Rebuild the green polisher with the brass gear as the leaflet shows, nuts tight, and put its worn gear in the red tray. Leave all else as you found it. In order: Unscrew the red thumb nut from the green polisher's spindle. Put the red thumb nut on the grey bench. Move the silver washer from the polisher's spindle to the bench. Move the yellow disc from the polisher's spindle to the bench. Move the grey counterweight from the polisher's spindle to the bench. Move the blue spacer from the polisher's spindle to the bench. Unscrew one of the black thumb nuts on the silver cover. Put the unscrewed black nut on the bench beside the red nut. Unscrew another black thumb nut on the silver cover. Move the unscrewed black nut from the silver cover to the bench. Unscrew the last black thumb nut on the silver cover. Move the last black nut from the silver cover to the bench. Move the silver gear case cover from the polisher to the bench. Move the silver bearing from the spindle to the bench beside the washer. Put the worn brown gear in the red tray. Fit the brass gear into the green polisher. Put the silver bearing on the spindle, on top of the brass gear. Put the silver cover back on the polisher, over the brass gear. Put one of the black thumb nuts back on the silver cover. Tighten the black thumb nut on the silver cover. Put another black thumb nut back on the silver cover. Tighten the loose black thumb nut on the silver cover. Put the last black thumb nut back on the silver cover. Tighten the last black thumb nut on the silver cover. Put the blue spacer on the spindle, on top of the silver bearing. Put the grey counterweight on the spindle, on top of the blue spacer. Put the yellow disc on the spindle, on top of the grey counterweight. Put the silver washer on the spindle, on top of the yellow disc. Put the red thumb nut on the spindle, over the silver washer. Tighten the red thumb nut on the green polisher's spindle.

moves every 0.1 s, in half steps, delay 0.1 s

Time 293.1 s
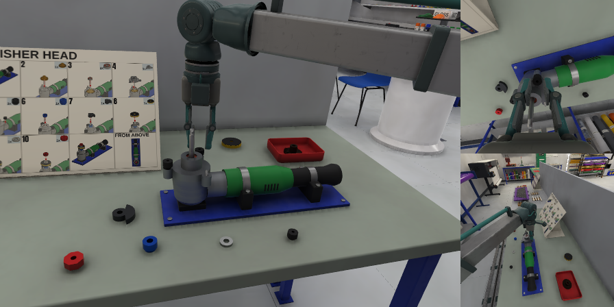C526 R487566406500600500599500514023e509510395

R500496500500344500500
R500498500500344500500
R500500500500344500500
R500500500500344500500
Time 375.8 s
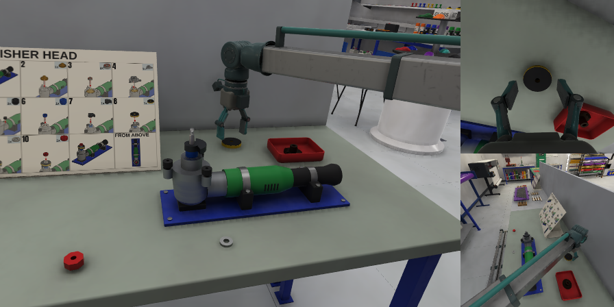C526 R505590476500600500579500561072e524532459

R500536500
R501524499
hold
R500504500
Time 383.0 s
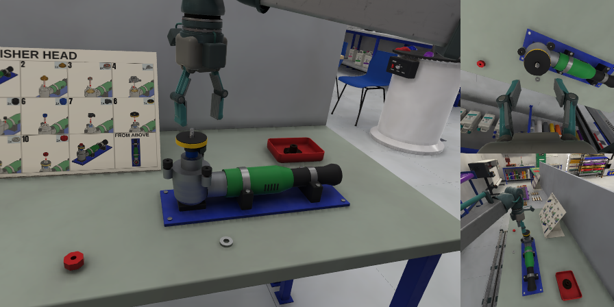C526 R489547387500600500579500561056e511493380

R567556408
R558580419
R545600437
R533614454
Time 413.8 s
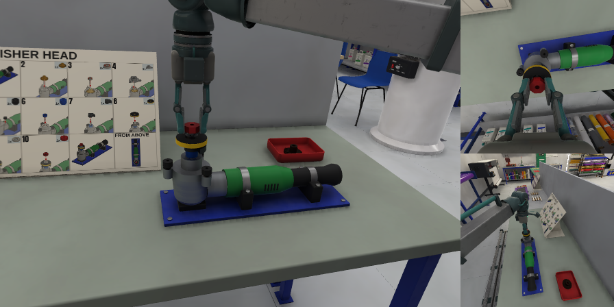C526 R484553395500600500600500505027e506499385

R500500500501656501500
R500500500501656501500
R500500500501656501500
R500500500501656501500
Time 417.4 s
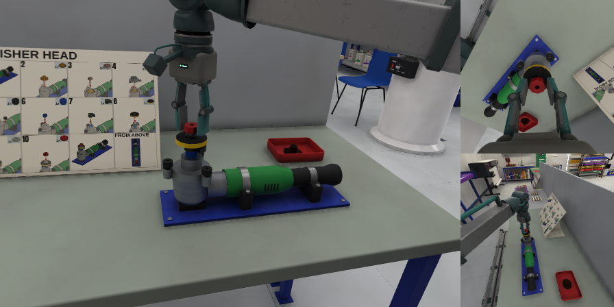C526 R484553395500600500408500540036e506499385

R500500500500344500500
R500500500501352501500
R500500500501388501500
R500500500500430500488
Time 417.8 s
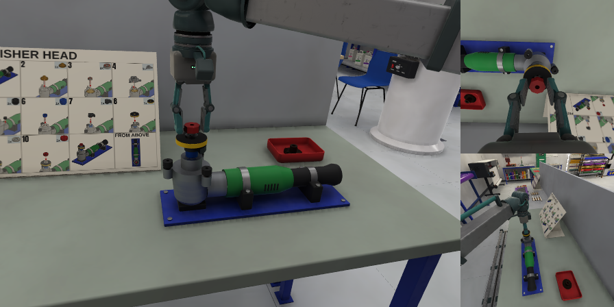C526 R484553395500600500409500459036e506499385

R500500500500466500500
hold
hold
hold
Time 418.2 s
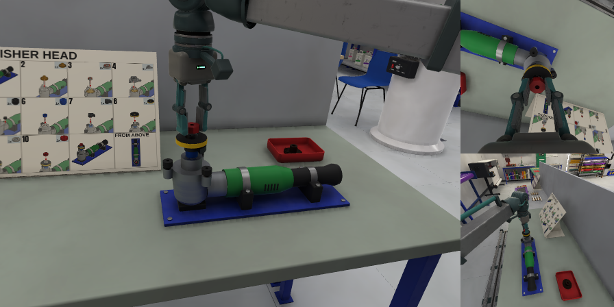C526 R484553395500600500420500440028e507499385

hold
R500500500500500500496
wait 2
R500500500500548500500
R500500500500594500500
R500500500500634500500
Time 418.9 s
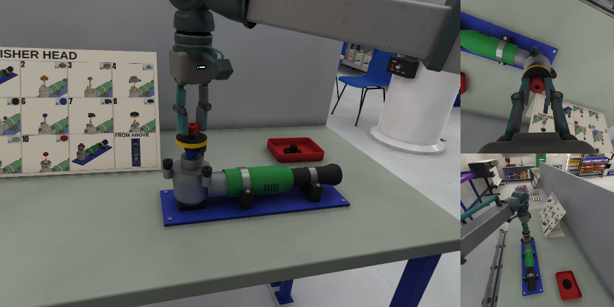C526 R484553395500600500418500443027e507499385

R500500500500648500500
R500500500500652500500
R500500500500654500500
R500500500500654500500
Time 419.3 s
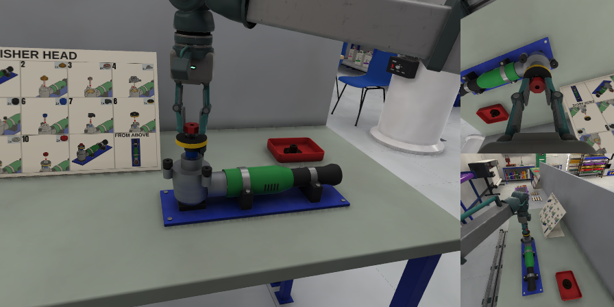C526 R484553395500600500401500515027e507499385

R500500500500654500500
R500500500500654500500
R500500500500656500500
R500500500500656500500
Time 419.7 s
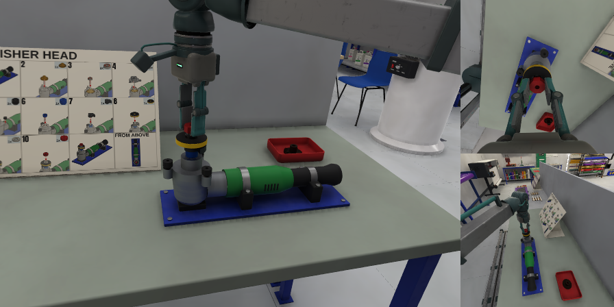C526 R484554395500600500455500589027e506499385

R500500500500656500500
R500500500500654500500
R500500500500654500500
R500500500500654500500
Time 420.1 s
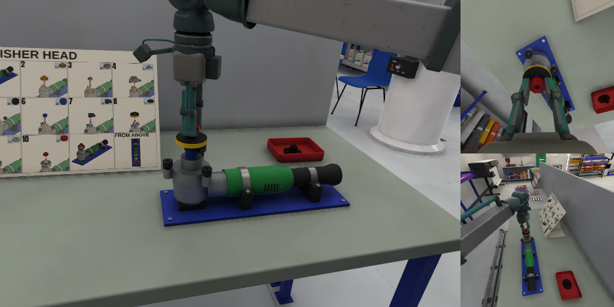C526 R484554395500600500537500593027e506499385

R500500500500654500500
R500500500500654500500
R500500500500654500500
R500500500500656500500
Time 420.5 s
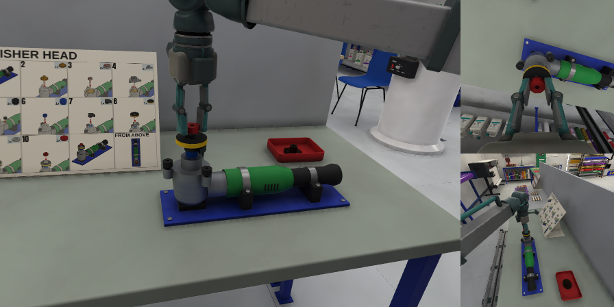C526 R484554395500600500590500544027e507499385

R500500500500656500500
R500500500500656500500
R500500500500654500500
R500500500500654500500
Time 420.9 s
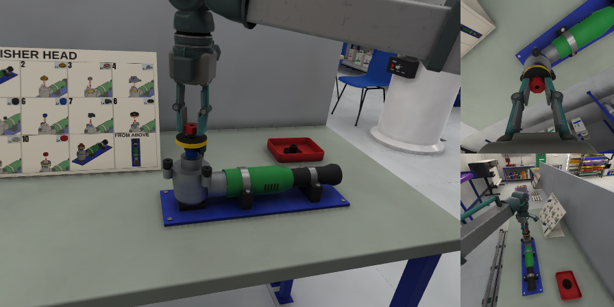C526 R484554395500600500592500461027e507499385

R500500500500654500500
R500500500500654500500
R500500500500648500500
R500500500500612500500
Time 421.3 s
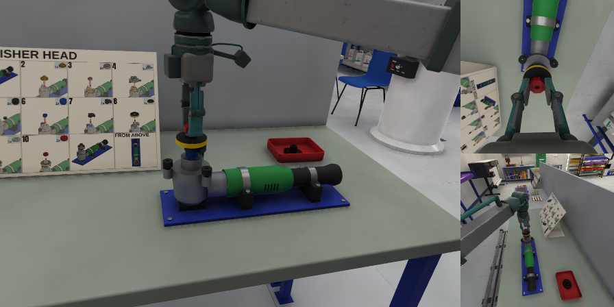C526 R484554395500600500533500405027e507499385

R500500500500570500510
R500500500500534500509
hold
hold
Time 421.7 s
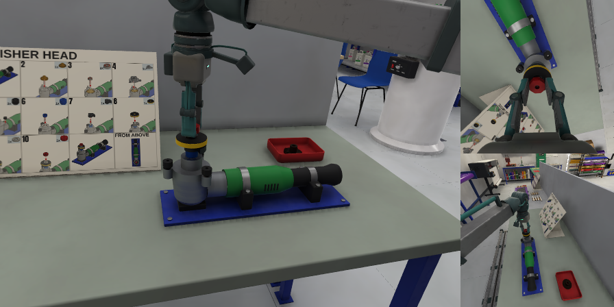C526 R484554395500600500482500402036e506499385

hold
hold
R500500500500450500500
R500500500500400500500
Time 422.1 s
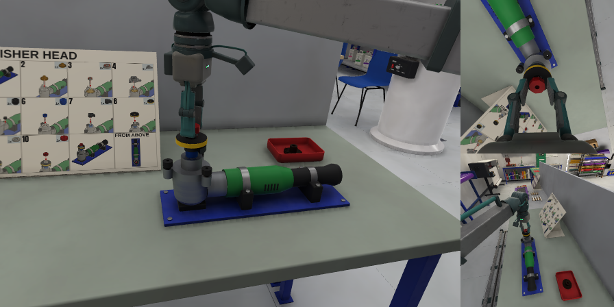C526 R484554395500600500485500401036e506499385

R500500500500358500500
R500500500500344500500
R500500500500338500500
R500500500500336500500
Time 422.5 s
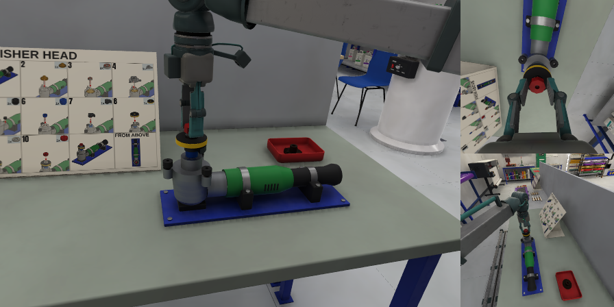C526 R484554395500600500551500414036e506499385

R500500500500336500500
R500500500500336500500
R500500500500336500500
R500500500500336500500
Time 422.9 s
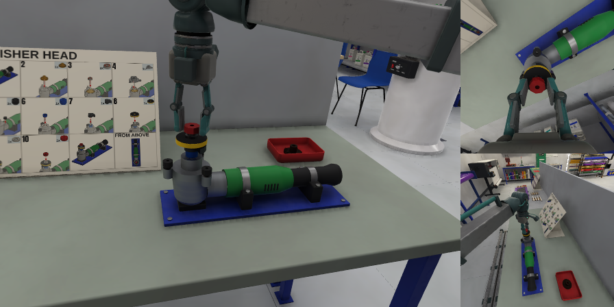C526 R484554395500600500599500487036e507499385

R500500500501336499500
R500500500501336499500
R500500500501336499500
R500500500500344500500
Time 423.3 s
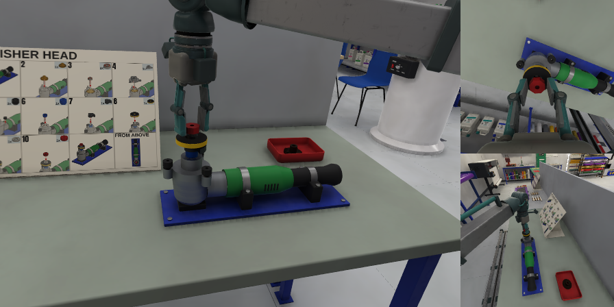C526 R484554395500600500572500569036e507499385

R500500500500378500500
R500500500500418500500
R500500500500456500500
R500500500500480500464
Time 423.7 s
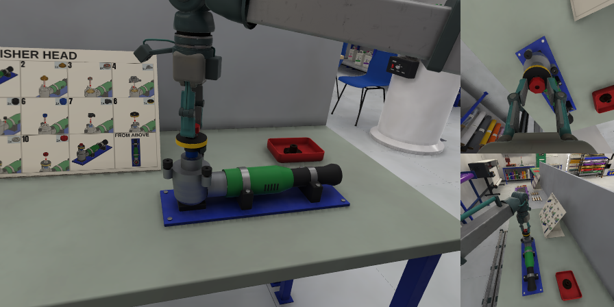C526 R484554395500600500516500599036e507499385

hold
hold
hold
hold
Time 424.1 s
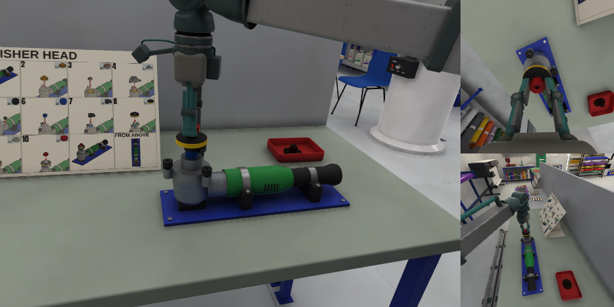C526 R484554395500600500510500599027e507499385

hold
R500500500500508500500
R500500500500548500500
R500500500500594500500
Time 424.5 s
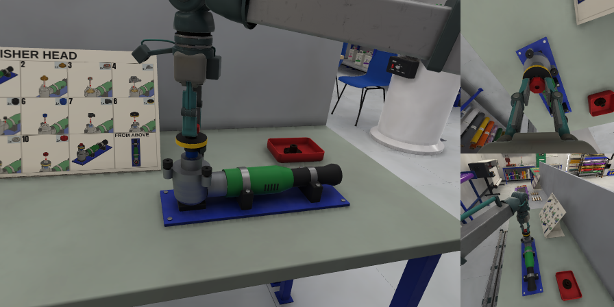C526 R484554395500600500512500599027e507499385

R500500500500630500500
R500500500500648500500
R500500500500654500500
R500500500500656500500
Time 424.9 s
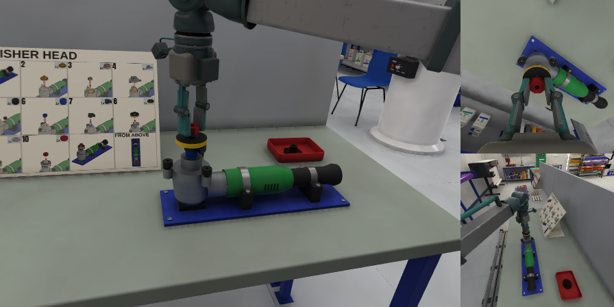C526 R484554395500600500572500570027e507499385

R500500500500656500500
R500502500500656500500
R500502500499656501500
R500502500499656501500
